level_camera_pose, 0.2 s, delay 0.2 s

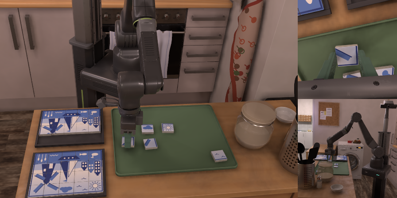R -26 788 814, 0 100 0, -2 0 100, 41. Base. Camera 825, 3 60 80, 100 -6 0
R493697453500600500498500600041 B500500500

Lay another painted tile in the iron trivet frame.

R482694454500600500544500590037
